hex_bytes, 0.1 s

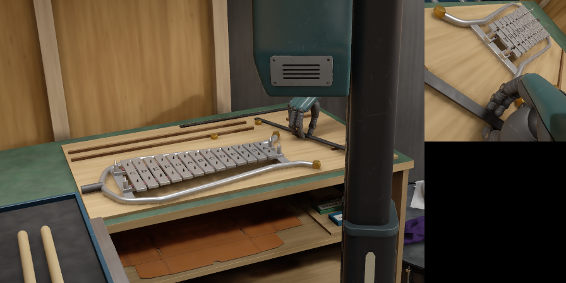R 243 668 1738, -3 100 -2, -82 -3 -58, 22, tips 15 28 124, 24 65 125, 6 65 125, -10 41 66, -21 39 59. Base. Camera 692, -2 37 93, 100 5 0

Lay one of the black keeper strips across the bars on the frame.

800800800800800800C32800800800800800800800800800800800800800800800800800800
